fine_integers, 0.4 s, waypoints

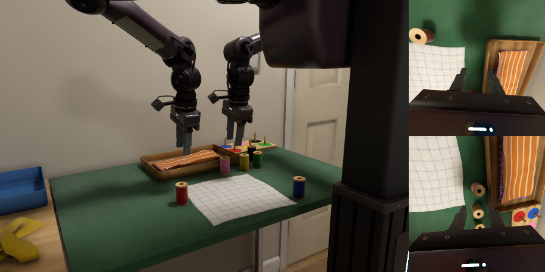R 398 31 902, 18 0 -98, 98 1 18, 43. L 397 211 902, 19 0 -98, 98 1 19, 43. Base. Camera -472 554 1164, 88 -42 -24, -44 -90 -2
39770,3062,90198,21160,21403,1964,4339,39685,21053,90183,21059,21364,2052,4295,0,0,0

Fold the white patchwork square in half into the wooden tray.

27801,3160,87683,22489,21703,86,4339,28583,21074,87554,22442,21717,334,4295,-8,-9,-2
